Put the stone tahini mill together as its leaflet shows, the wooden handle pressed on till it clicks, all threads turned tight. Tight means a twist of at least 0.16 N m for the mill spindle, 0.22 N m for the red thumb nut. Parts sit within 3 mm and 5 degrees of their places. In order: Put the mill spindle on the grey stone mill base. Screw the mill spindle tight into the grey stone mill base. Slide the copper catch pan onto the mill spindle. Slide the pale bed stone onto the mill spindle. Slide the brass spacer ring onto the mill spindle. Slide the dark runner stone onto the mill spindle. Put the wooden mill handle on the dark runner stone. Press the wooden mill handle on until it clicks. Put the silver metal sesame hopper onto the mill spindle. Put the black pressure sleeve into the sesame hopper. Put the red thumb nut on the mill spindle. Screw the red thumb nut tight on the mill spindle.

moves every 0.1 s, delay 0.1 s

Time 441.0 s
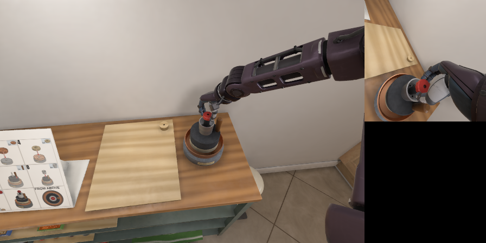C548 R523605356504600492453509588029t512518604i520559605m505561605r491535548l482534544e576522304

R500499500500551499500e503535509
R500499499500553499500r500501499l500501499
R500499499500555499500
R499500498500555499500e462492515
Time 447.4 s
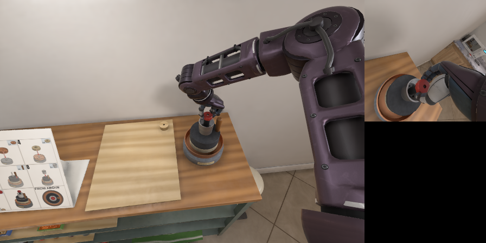C548 R524605356491600497595509530030t513518604i520560605m505560605r492536547l482535543e548523313

R499499498500535500500t501509498i499495499m500495498e477504503
R499499498500518500500t500503500i500499500m500498500
Rt500499500i500501500m500501500
Rt500497500i500504500m500503500
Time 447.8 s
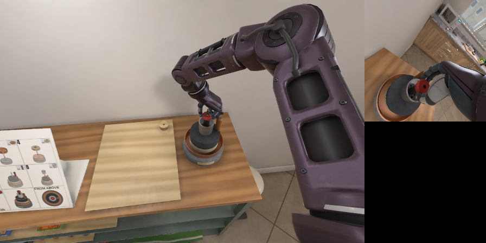C548 R524605356491600500600509498032t512516604i520560605m505561606r492536547l482535543e542524314

R499500498500497500500t500495500i500506500m500506500
R499500499500489500500t500494500i500507500m500507500r500498502l500500502
R499499499500479500500t500496500i500505500m500505500r500499505l500498504
R499499499500466500500i500502500r500499504l501497504e512487495
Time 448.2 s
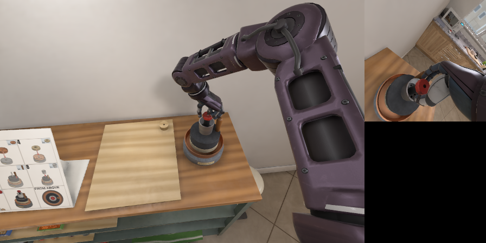C548 R524605356491600499599509508043t512511604i520567605m505567606r492534548l482535544e543524314

R499499498500456500500r500500503l501498504
R499499498500452500500t501500500r500501503l500500502e533497495
R499499499500452500500m500499500r500500503l500500503e545507495
R499500499500455501500l500500502e548516494
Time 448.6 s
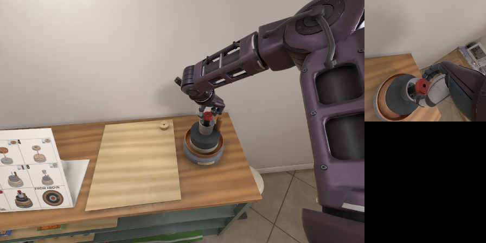C548 R524606356494600493571509570045t513511604i520568605m505568606r492535553l482533548e556521311

R498500499500458501500r500500502e546520492
R498500499500458501500r500500501e546526490
R498499499501456500500r500500501e542524488
R499499499501453500500e540522485
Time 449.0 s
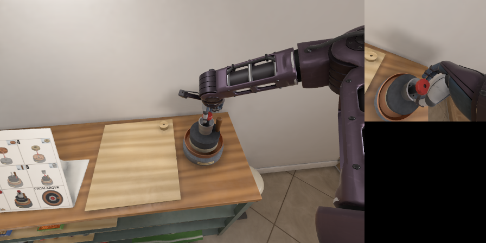C548 R523605356499600491517509598045t513511604i520568605m505567606r492534555l482533550e574530308

R499499498500451501500
R499500498500451501500
R499500499500453501500
R499499499500461501500
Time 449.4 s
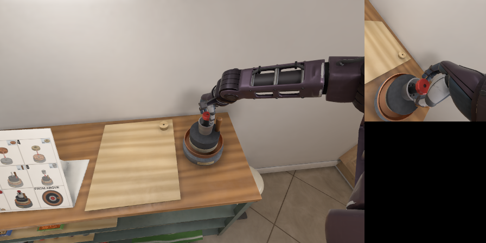C548 R523606356505600492451509587045t513511604i520568605m505567606r492534555l482533550e583534303

R499499500500471501500t500505500i500495500m500494500
R498499499500482500500
R499500499500490500500t500505500i500495500m500494500
Rt500504500i500495500m500494500
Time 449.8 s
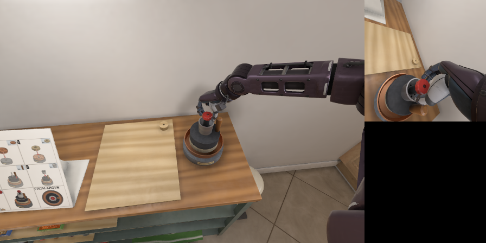C548 R523605356506600494427509568035t513515604i520563605m505562606r492534555l482533550e585536302

Rt500504500i500495500m500494500
R499499498t500504500i500494500m500499499
Rt499500500i500499500m500498499
Rt500505499i499497499m500495498
R499500498500505500500t501510498i499495499m500492498r500500498l500500498
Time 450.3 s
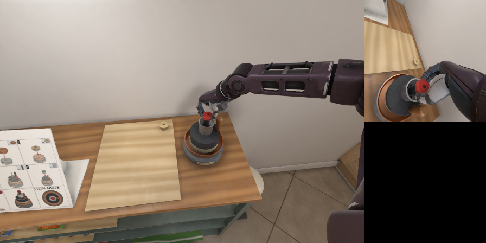C548 R523605356506600494427509567032t513516605i520560606m505561606r492534555l482533550e585536302

R499500498500513500500l501500498
R499500498500524499500t501510498r500500498e500500500
R500500499500537499500t502511498i499494499m500492498r500500498l501501498e499508502
R500499499500546500500t502512497i499493498m500491497r499500498
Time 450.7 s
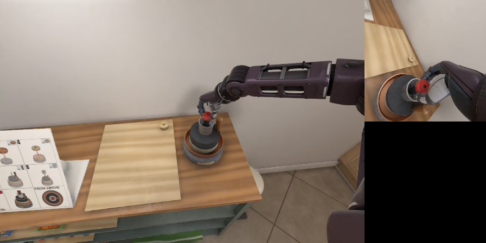C548 R523605356505600492451509587030t512518604i520559606m505560606r492534553l483533548e584537302

R500499499500550500500t502512498r499500498l500500498
R499500499500550499500r500500498l500500498e478500514
R499500499500551499500r500500498e471493516
R499500498500550499500e463481516
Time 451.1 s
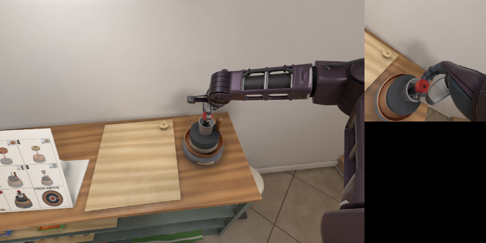C548 R523606356498600491519510598029t512518604i520559605m506560605r492534550l482533545e577537307

R499499498500548499500i499494499r500500498l500500498e456472514
R500499498500547499500e453470511
R500499498500547499500e453478509
R500500498500548499500e452483507
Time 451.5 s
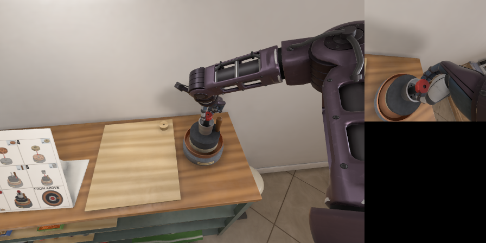C548 R523606356493600494576509564029t512518604i520559605m506560605r492534548l482533544e559526312

R500500497500549499500t503513498r500501499l500501499e454489505
R499499497500547499500e462497504
R499499498500537499500t504512498i499495499m499492498
R499499498500524500500t502506499i499497499m499495499e485504502
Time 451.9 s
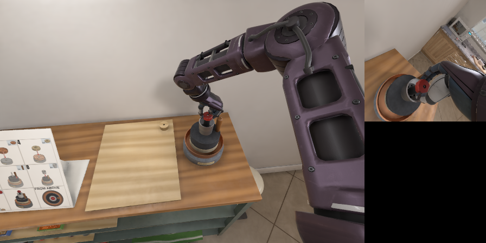C548 R524606356492600499599508508029t511518605i520559605m506560606r492535548l482534543e545524313

R499499498500512500500t501500500i500499500m500499500r500499500l500499500
R498499498500503500500t501498500i500502500m500502500
R498500498500499500500t501496500i500504500m500504500
R499500498500494500500t501493500i500509500m500507500r500500502l500500501
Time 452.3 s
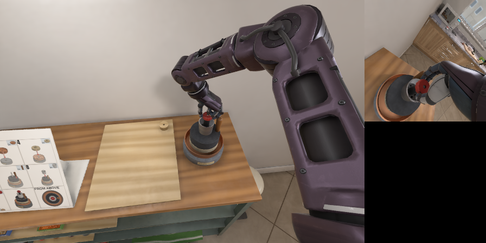C548 R524605356491600500600509498034t512515605i520561605m506563606r492534548l482533543e542524314

R499499498500487500500t500495500i499509500m500506499r500500503l501499503
R499499499500475500500t501497500i500505500m500503499r500501505l501499505
R499499500500459500500r500500504
R499499499500448500500i500499500r500499503e529489493
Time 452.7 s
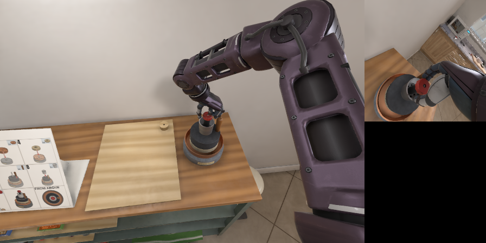C548 R524606356492600497594509533045t512511605i520568605m506568605r492534552l482532547e547521312

R499499498500446500500r500499502l500500502e541499493
R498500498500447501500e552514493
R498500499500448501500r500500501e558527491
R499499500501447501500r500500501l500500501e557531487
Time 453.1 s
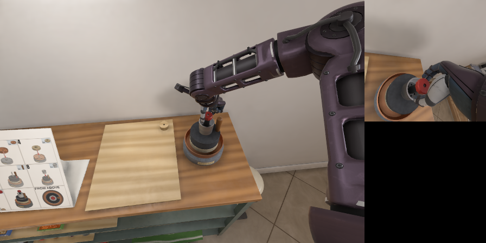C548 R523606356495600492553509584045t513510605i520568605m506568605r492533554l482532549e560522311

R499499499501445500500e551529484
R499499498500444500500
R499500498500446501500
R499500499500449501500
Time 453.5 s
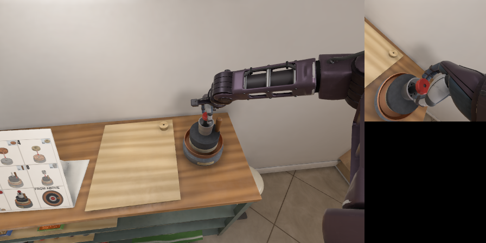C548 R523606356504600491469510595045t513510605i520568605m506568605r492533555l482532550e581533304

R499499500500457501500
R499499500500467501500t500505500i500495500m499495500
R499500500500480501500
R499500499500491500500t500505500i500495500
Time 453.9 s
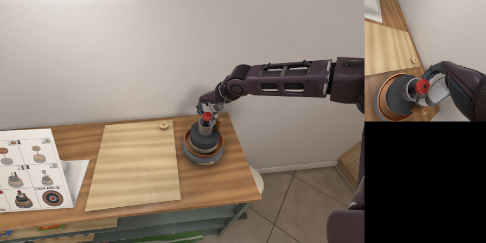C548 R523606356506600494428509569039t513513605i520564605m505564605r492533555l482532550e584536302

R499499499500497500500t500504500i500495500m500496500
Rt500504500i500494500m500496500
Rt500504500i500494500m500496500
Rt500502500i500498500m501500500
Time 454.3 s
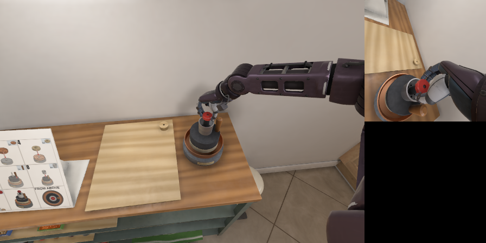C548 R523606356506600494426509567032t513516605i520560606m505561605r492533555l482532550e585536302

Rt500507498i499497499m500498499l500501500
R499500498500506500500t501516496i499493498m500494498r500501498l500501498
R499500498500515500500t502524493i498488497m499489497r500500497l501500498
R499500499500528500500t502524492i499487496m500489496l501500498e501505500
R499499500500540499500t503520495i499488497m500489497r500500498l501500498e500512502
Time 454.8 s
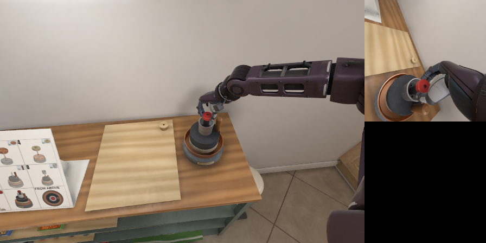C548 R523606356505600493437509577029t511519604i520559605m505561605r492534553l482533548e584535303

R501499500500548499500t505518496i499490498m500490497r500500498l500500498
R501499500500551500500t508520495i498490498m499488497r500500498l500500498
R501499500501552500500t509523493i497489497m498486496r499500498l500500498e476496514
R501500499500552500500t510524492i497488496m498486495r499500498e468487516
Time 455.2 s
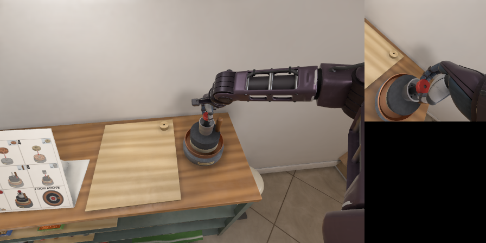C548 R523606356499600491507509599028t509519604i521558605m506561605r492533550l482533545e579538306

R500500499500550499500l500501498e460478516
R501500498500548499500r500501498e455473514
R501499498500543499500e457475510
R501499497500537500500t511525492l500501499e463482507
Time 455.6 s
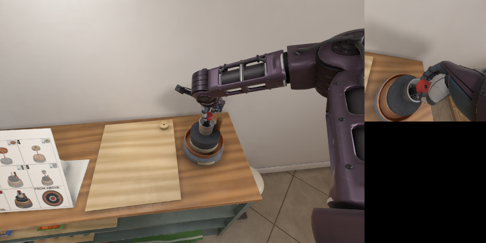C548 R523606356494600494566509575028t509519604i521557605m505561605r492534548l482534544e563528311

R501499497499533500500e467487505
R501499497499530500500e472492504
R501499496499530500500t512525492r500501499e474495503
R501500496500530500500e473495502
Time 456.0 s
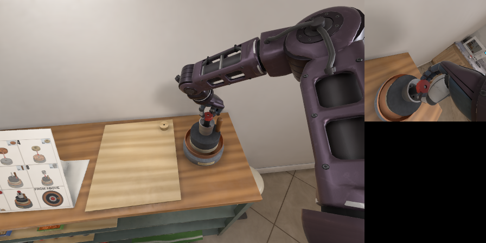C548 R524606356492600497591509540028t509519604i521557605m506561605r492534547l482535543e551524312

R500499496500531500500e476499502
R500499497500530500500t513526492r500501500e481505503
R499500498499524500500
R499500498499514500500t515526491i496487497
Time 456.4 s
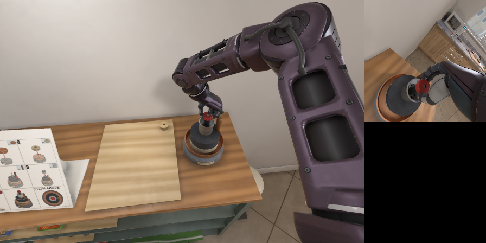C548 R524605356492600500600508503028t509519604i522558605m505560605r492536547l482535543e543524313

hold
R499500497500502501500
hold
Rt516526491i496487496
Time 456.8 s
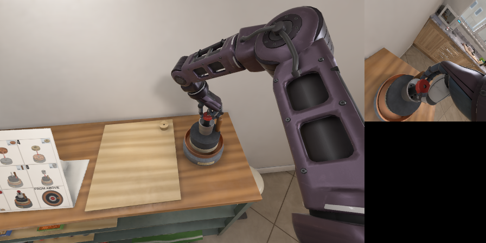C548 R524605356492600500600508498028t509519604i522558605m505560605r492536547l482535543e543525314

hold
Rt512519495i497491497m500491497
R499500498t503506499i499497499m500497499
Rt499499500i500501500m500501500e497499500
Rt500497500i500504500m500503500
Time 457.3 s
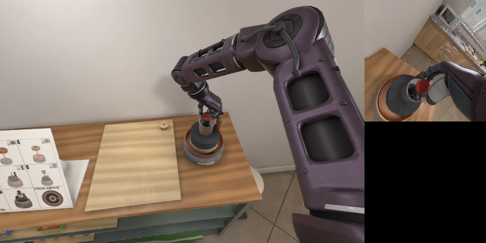C548 R524605356492600500600508498029t509518604i522558605m505561605r492536547l482535543e542525314

Rt501494500i500507500m500506500
Rt503492500i499510500m500510500r500498502l501498502
Rt503494500i498507500m500505500r500498505l500498504
R499499499t503498500i498503500m500501500r500499504l500499503
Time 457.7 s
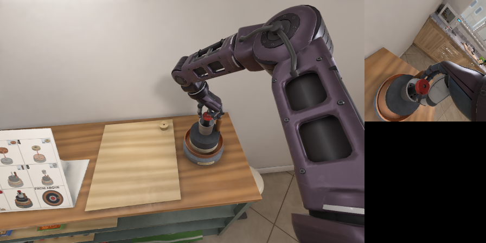C548 R524606356491600500600509497044t510511604i522567605m505568605r492535548l482534544e542525314

Rr500500503l500500502
Rr500500502l500500501
Rl500500501
Rr500500502l500500501
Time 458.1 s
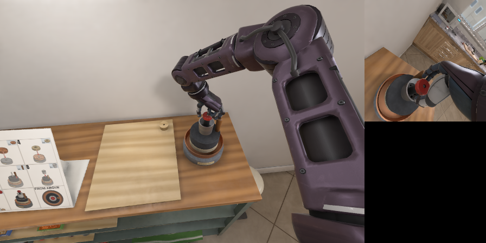C548 R524606356491600500600509497045t512510604i520568605m505568605r492534553l482533547e542524314

Rl500500501
Rr500500502l500500501
Rr500500502l501500503
hold
R499491498500499500500
R499480496501498500500e502483494
R500473491502493500500e505474491
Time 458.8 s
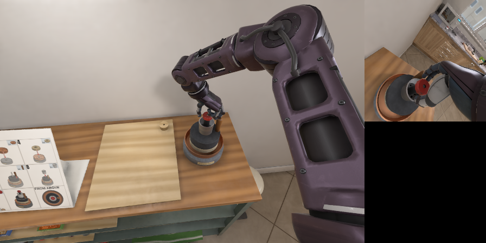C548 R524603356491600500600509498045t512510604i520568605m505568605r492534555l483533550e543522313

R500474485504487500500
R501479481504483500500
R501484479504481500500
R501486480504480501500
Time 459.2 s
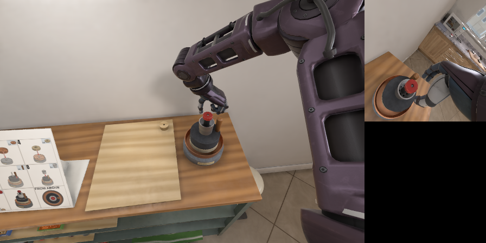C548 R524595351491600503599509514045t512510604i520568605m505568605r492534556l483533550e547512309

R501487479504480502500
R501486479504481502500
R501486479505481502500e519481482
R502487480504482502500e522486483
